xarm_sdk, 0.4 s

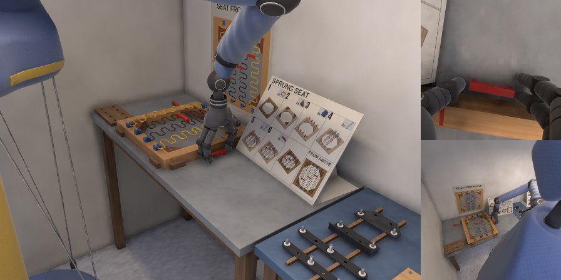R 520 -469 25, 0 0 -100, -97 25 0, 80, tips 0 -52 177, 15 50 179, -15 51 178. Base. Camera -541 -1128 696, 75 49 -45, 55 -84 0
arm.set_servo_cartesian([520.5, -469.1, 25.4, -179.9, 0.2, -104.4])
arm.set_gripper_position(448)
arm.move_thumb(0.0, -52.3, 176.7)
arm.move_index(15.2, 50.5, 178.6)
arm.move_middle(-15.2, 50.7, 178.5)
base.move(0.0, 0.0, 0.0)

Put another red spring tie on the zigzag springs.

arm.set_servo_cartesian([519.9, -469.2, 23.2, -179.8, 0.2, -104.3])
arm.set_gripper_position(400)
arm.move_thumb(0.0, -47.3, 176.7)
arm.move_index(15.2, 46.6, 178.6)
arm.move_middle(-15.2, 45.7, 178.5)
